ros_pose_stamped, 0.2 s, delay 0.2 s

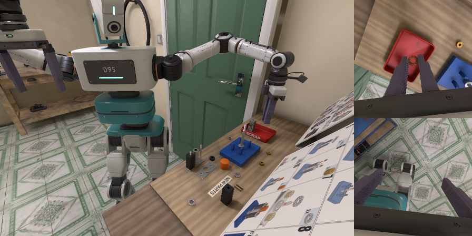R 304 -165 1158, 0 0 -100, 0 -100 0, 128. L 121 671 945, 0 0 -100, 99 -17 0, 22. Camera 784 307 1309, -88 -6 -48, -5 100 -2
right_pose: {position: {x: 0.3041, y: -0.1653, z: 1.1578}, orientation: {x: -1.000, y: 0.001, z: 0.002, w: 0.002}}
right_gripper: {position: 0.1280}
left_pose: {position: {x: 0.1213, y: 0.6707, z: 0.9450}, orientation: {x: 0.764, y: 0.645, z: -0.001, w: 0.000}}
left_gripper: {position: 0.0216}

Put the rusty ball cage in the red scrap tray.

right_pose: {position: {x: 0.3042, y: -0.1654, z: 1.1577}, orientation: {x: -1.000, y: 0.001, z: 0.001, w: 0.002}}
left_pose: {position: {x: 0.1208, y: 0.6723, z: 0.9413}, orientation: {x: 0.775, y: 0.632, z: -0.001, w: -0.003}}
left_gripper: {position: 0.0004}
